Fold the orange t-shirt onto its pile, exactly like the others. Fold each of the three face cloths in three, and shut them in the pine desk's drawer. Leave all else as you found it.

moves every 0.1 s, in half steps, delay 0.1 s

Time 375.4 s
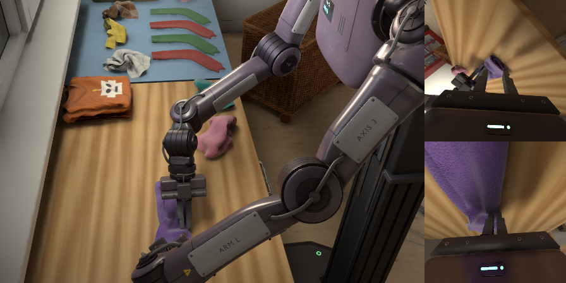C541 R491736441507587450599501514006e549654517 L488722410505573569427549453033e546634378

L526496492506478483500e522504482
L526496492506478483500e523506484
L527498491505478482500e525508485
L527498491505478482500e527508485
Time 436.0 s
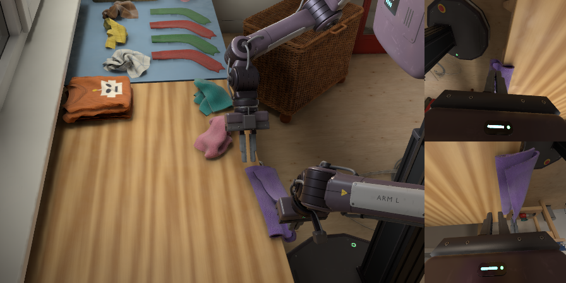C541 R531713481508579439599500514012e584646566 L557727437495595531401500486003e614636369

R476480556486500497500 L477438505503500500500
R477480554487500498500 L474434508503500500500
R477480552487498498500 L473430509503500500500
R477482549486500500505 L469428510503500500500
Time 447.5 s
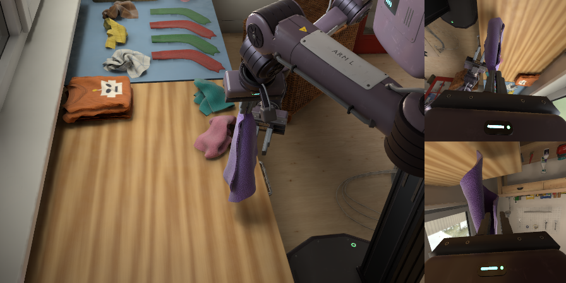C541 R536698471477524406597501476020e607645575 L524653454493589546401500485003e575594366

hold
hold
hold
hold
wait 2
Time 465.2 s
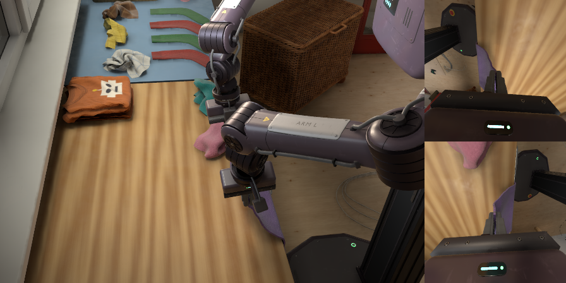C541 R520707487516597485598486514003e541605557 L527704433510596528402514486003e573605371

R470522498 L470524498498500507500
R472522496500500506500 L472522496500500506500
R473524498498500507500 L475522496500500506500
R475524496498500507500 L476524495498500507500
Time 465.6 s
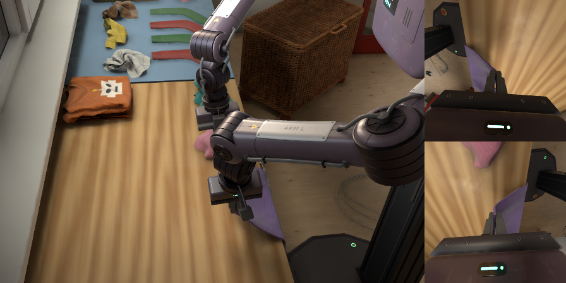C541 R513712486513598484598489514003e540608553 L520709432507596527402511486003e570607375

R475522496500500506500 L475524496498500507500
R476522495500500506500 L476522498500498506500
R479522498500500506500 L480520499500500506500
R489512500 L490512498498500504500
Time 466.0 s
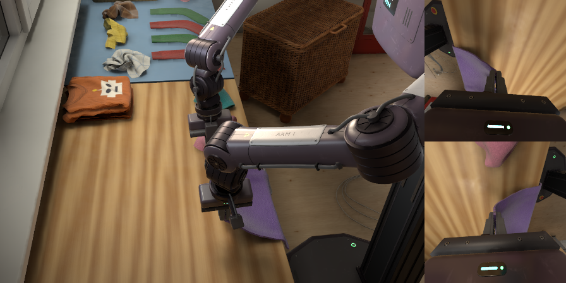C541 R507718485509598484599493514003e540610548 L515715431502596527401506486003e569610379

hold
R503498500499500501500
hold
hold
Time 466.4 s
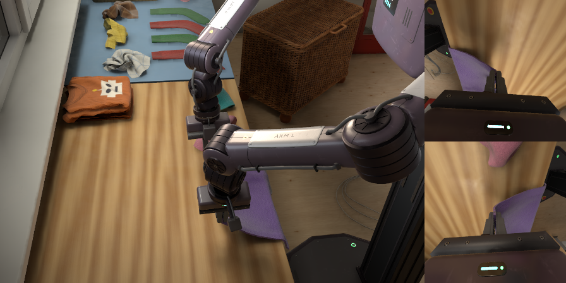C541 R506719485508598483599494514003e540611547 L514716431501596526401505486003e568611379

hold
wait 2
R497498500 L494498500
R492498500 L487500498
R489498500 L486502497
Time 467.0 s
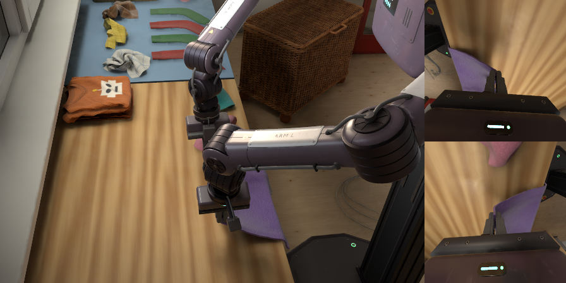C541 R506719485508598483599494514003e540611546 L513716431501596526401505486003e567611381

R489500500501500501500 L486502497
R490500501 L484502498
R490500501 L486502497
R492500500 L486502497
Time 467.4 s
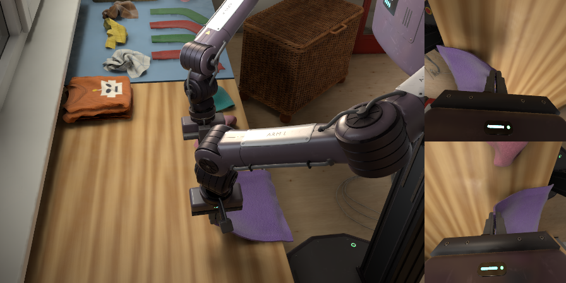C541 R503719485508598484599495514003e539611545 L509717430501596527401505486003e566611383

R492500500 L487500498
L493500498
hold
R503498500
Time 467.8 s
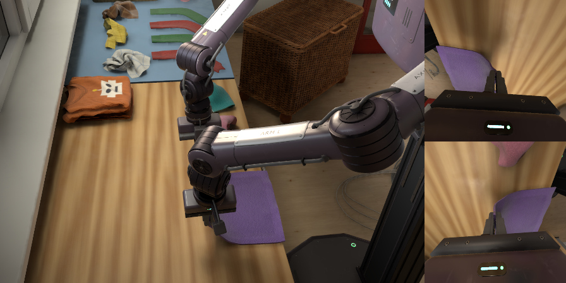C541 R501720485508598484599495514003e539611543 L506717430501596526401505486003e564611386

hold
hold
hold
hold
R508498503500500508500 L513498502498500507500e506496486
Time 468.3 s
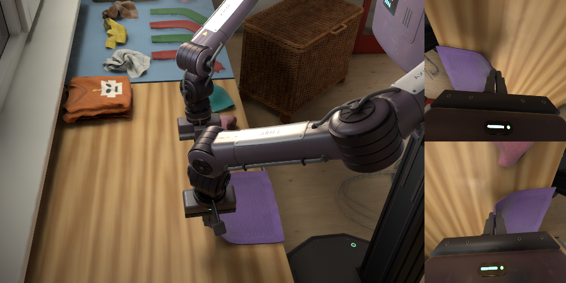C541 R501720485508598484599495514003e539611542 L506717430501596526401505486003e564611386

R515498505498500516500 L524498505498500516500e521494464
R520498506497502520500 L530496505498500518500e530500458
R521498505497500520500 L528496504498500518500e529502464
R520500503497500520500 L525498504498500518500
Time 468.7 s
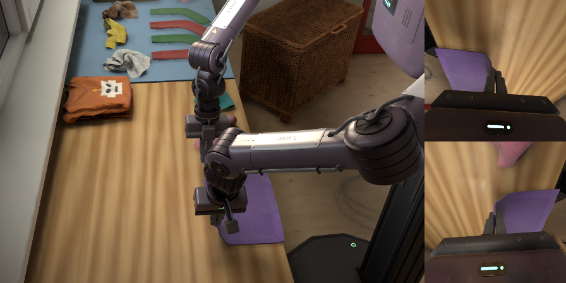C541 R503720485496598482599506514003e540611550 L511717430491596525401494486003e569610379

R517502503497500520500 L523500504497500520500
R517502503497500517500e506496524 L521500502497500520500
R517500503497500517500e506498521 L523498504498500518500
R517502503497500520500 L523500504499500520500
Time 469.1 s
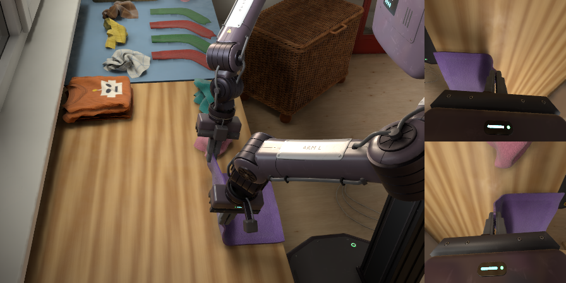C541 R507720486481596480597522514003e543611559 L516717431476594522403479486003e577611370

R520506503498500521500 L523504504498500521500
R517508503498500521500 L521508505496500523500
R517512503495500521500 L520510503496500523500
R517516503495500521500 L518516502498500521500
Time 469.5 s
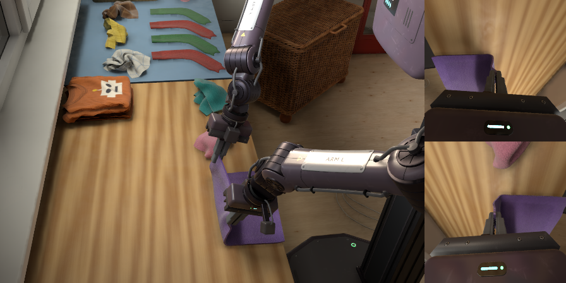C541 R510722486468592478593535513003e545613563 L520719432463591521407465487003e582612366

R517516503498500521500 L517518503498500521500
R517518503498500521500 L517520503498500521500
R516518502495500521500 L518520502497500520500
R516520502497500520500 L518522502497500520500
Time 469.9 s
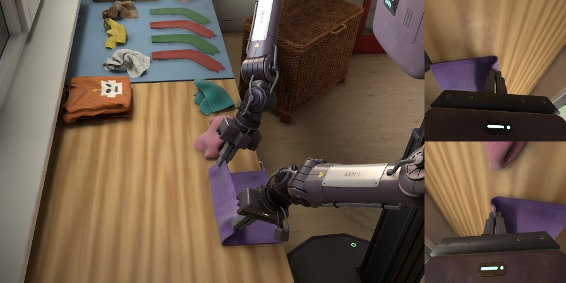C541 R514726487454586476586549512003e548616565 L523723432450584519414451487003e587616365

R514520503497500520500 L515522505498500521500
R514520503497500520500 L514526503497500520500
R514522500498500518500e515532486 L514528503497500520500e498528521
R513522502498500518500e520538486 L514528503498500518500
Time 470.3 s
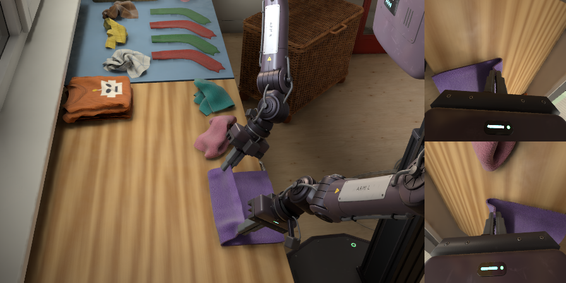C541 R517731487441577475577563511003e551622562 L527730433437576517422438489003e589622368

R513520505497500517500e517534484 L513526502498500518500
R511516503498500516500e515530483 L511522500498498516500
R508512500498500513500e515526486 L510516502498500513500
R506508500498500510500e514522492 L506512503498500510500
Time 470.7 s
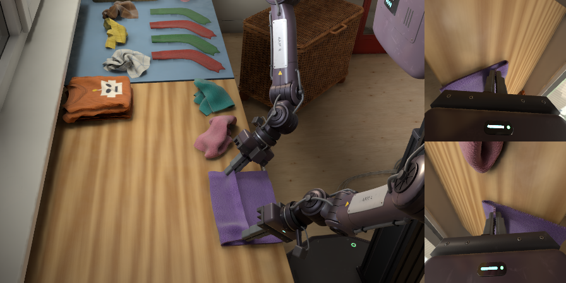C541 R519735488434570474571570510003e554628560 L529734433429569516429430490003e589627372

R504506502498500507500e514518495 L504508502498500507500
R506502500498500504500 L504504502
hold
hold
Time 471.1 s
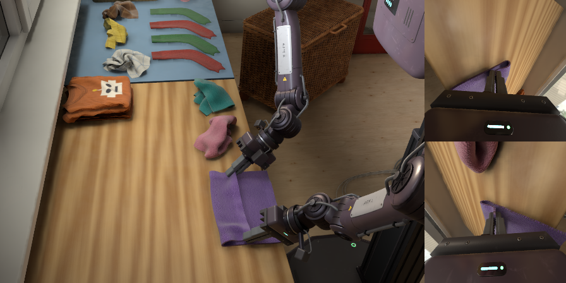C541 R519736488431567473567573509003e556631559 L529736433427566516432427490003e590630375

hold
R500502500 L500502500500500503500
R500506500e510508502 L500504500
R503504500500498500500e514512506 L503504500
R504502502e510508507
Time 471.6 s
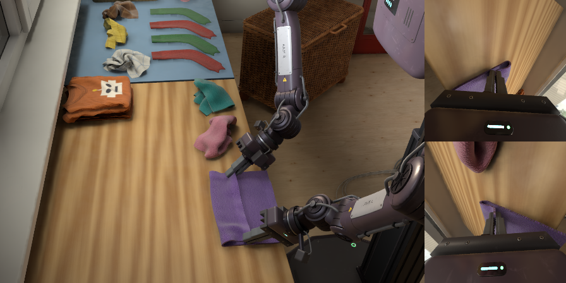C541 R519737488431567473567573509003e557632559 L529737433426566516433427490003e590631375

L506502500
R507502502 L508502500
R510502502 L513502502
R511502503 L516502502
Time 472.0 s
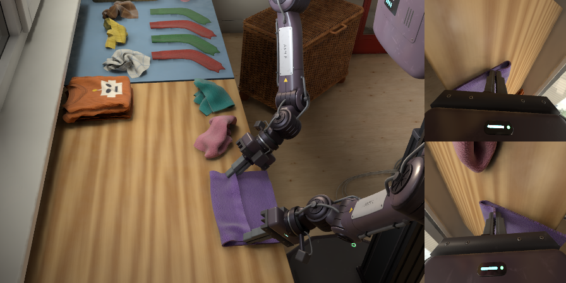C541 R520737488431567472567573510003e559633560 L530737433426565516433426490003e590631375

R514502503 L518502502
R514502503e511506506 L518502502
R511502503 L513502502
hold
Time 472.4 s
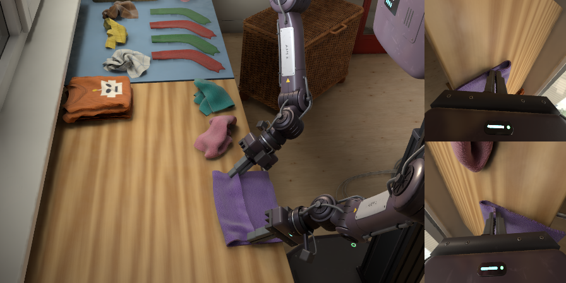C541 R521737488431567472567573510003e560634560 L532737433426565516433426490003e591632375

hold
L504502502
R503502503500500500505 L504500502499500499510
R500500503 L501498501499500499506
R499498501501500499511 L497496500501500499511
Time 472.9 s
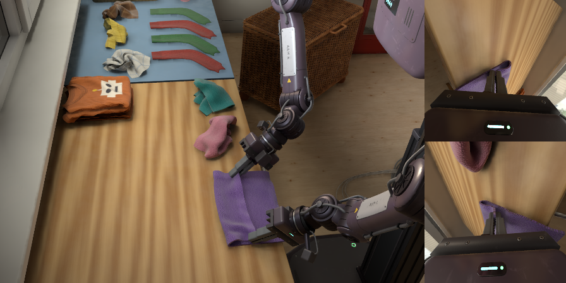C541 R522737488431567472567574510003e560634561 L533737433426565515433426490003e591632375

R496496501 L497496500
R499496501500500500512 L500494500500500500512
R503498503 L501496501499500499500
R507500502 L507500502
